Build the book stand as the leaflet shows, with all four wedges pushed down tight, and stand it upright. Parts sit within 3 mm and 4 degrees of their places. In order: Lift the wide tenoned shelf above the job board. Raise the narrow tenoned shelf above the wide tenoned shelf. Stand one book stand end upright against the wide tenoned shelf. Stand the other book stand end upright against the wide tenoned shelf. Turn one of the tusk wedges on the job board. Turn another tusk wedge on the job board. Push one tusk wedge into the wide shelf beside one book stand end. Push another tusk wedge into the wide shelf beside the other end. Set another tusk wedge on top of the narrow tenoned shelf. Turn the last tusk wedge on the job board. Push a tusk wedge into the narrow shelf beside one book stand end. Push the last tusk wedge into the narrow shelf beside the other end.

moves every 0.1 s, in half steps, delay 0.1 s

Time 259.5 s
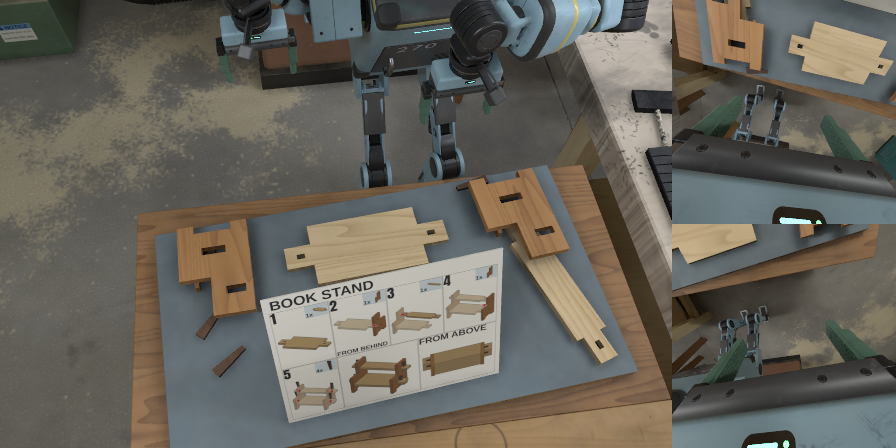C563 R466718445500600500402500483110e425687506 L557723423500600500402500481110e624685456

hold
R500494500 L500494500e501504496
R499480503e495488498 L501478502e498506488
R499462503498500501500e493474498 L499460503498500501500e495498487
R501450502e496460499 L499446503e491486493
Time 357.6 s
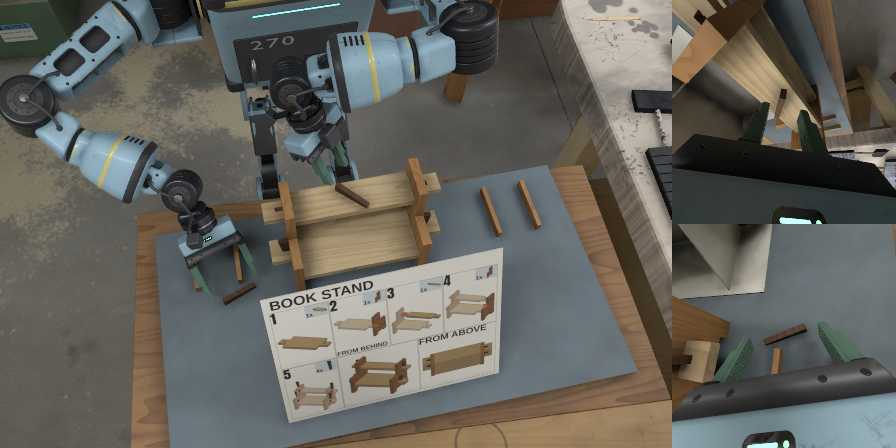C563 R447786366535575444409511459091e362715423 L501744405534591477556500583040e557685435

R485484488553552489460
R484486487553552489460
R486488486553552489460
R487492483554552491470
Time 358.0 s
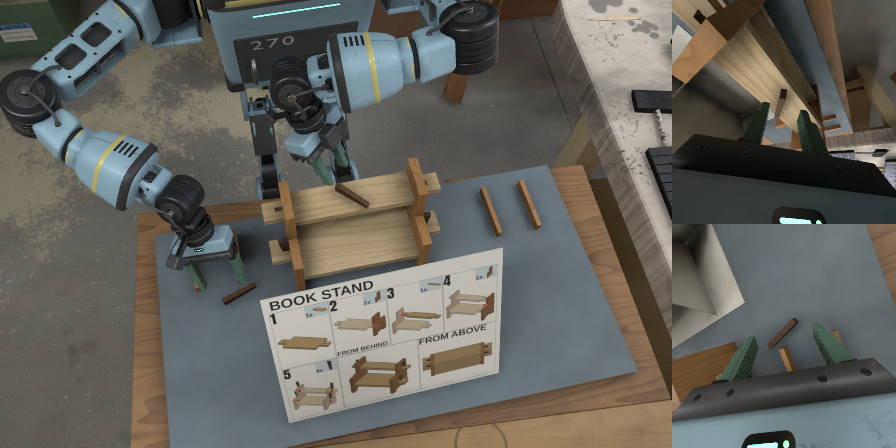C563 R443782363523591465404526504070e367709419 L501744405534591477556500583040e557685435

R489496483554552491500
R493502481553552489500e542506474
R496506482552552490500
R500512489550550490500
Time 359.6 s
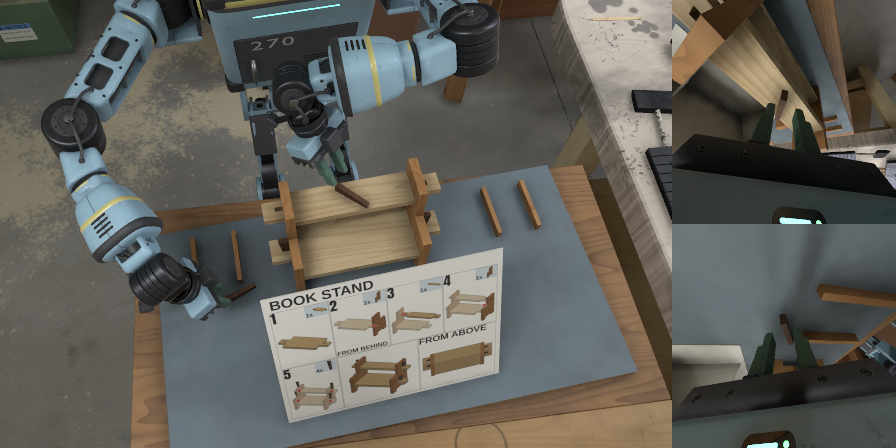C563 R443787359533592522445500583026e385717410 L502746403534591477556500583026e558686434

R516538513e506512500 L514538486
R514530508 L511530490
R508520505 L509520495
R504514505 L506512498
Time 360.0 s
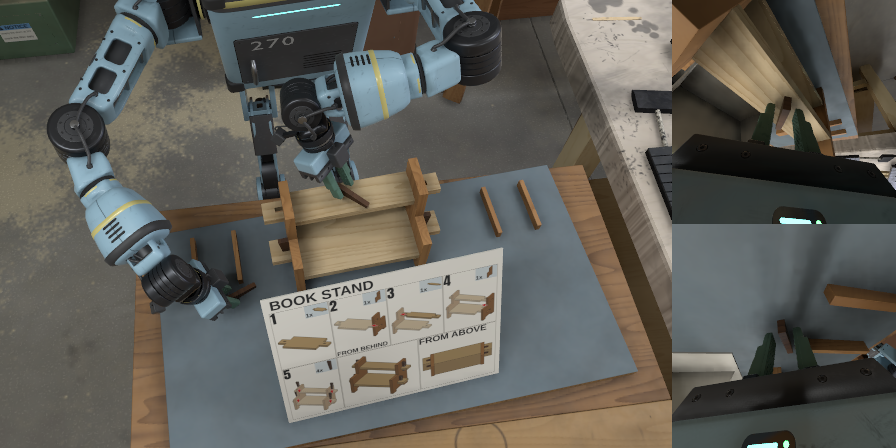C563 R446794362534591522444501583026e386720410 L505753401534591477556500583026e560691434

R501504502 L502506499
hold
L500500500
R499500498500500500474 L500498500501500502474
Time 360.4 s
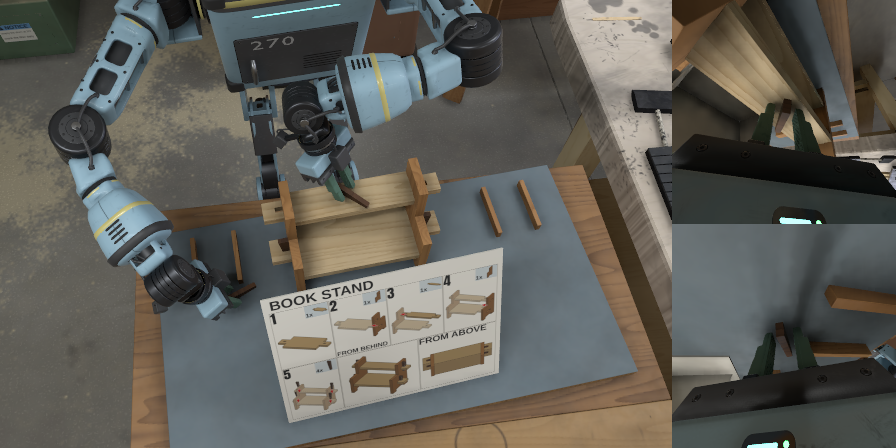C563 R447795362534591522444501583026e386721410 L506755400534591477556500583026e560692434

hold
L500500500500500500500
hold
hold
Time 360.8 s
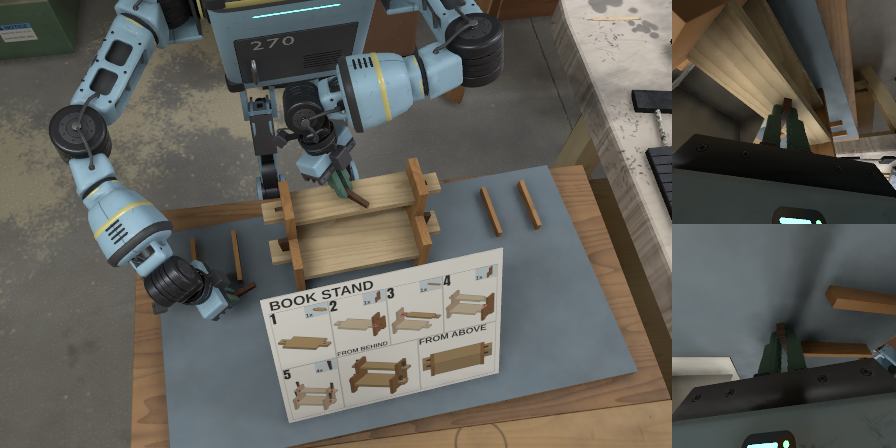C563 R447795362534591522444501583009e386721410 L506754400534591477556500583009e561692434

hold
R501486502 L500486500501498502500
R501468502497496497500 L501468502502496506500
R503450503484484491500 L511444507506488521500e543478518
R507440506473470484500 L526430512512480538500e575484530
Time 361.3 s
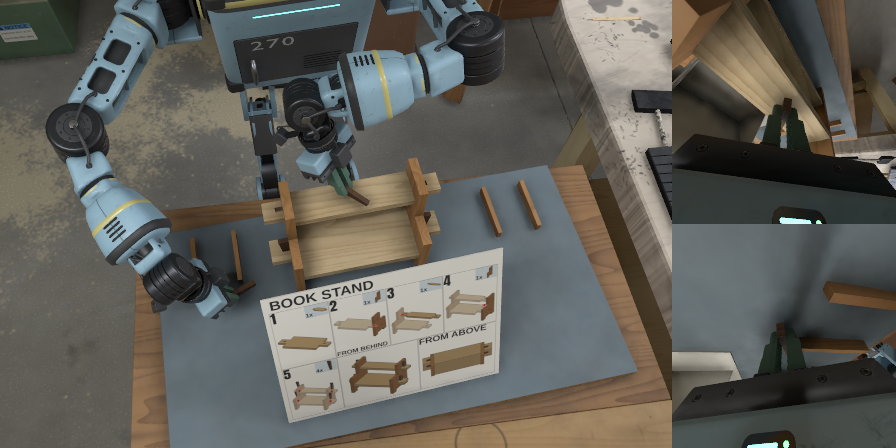C563 R447792362535591521443502582009e385719410 L506751401532592479555501584009e561690434

R510434509462458478500 L546430515517472553500e608502546
R512434515454448474500 L561438516521468563500e626522560
R515438518449446472500 L574450516525466568500e631542573
R516438520451446471500 L579458513525466568500e619552582
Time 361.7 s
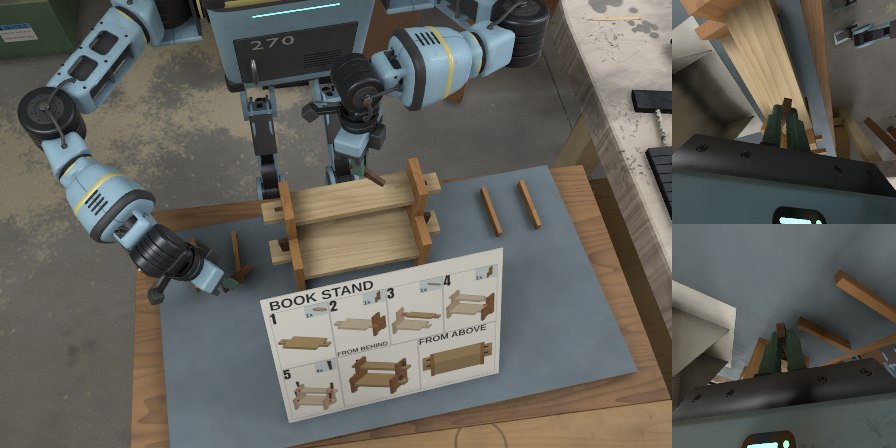C563 R448779364544589508425532558009e373714415 L515736403499600492536508593009e583690444

R516438522451446471500 L583466512523464568500e608556592
R517438524452446473500 L584474510522464566500
R518440525452446473500 L586490507522464566500
R520438527451446471500 L584506503523464568500
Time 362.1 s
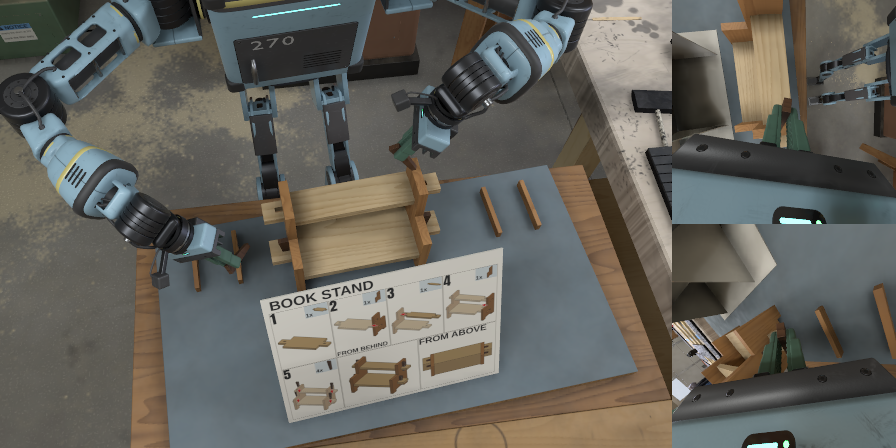C563 R452765369561579498421561507009e363714423 L533729406450587501507502600009e606702463

R521440528449446472500e476508522 L565532497522466566500
R522442530449446472500e483508517 L542550493521468563500e529558568
R524442532451446471500 L521550492516474550500
R525442533451446471500 L506536493510482533500
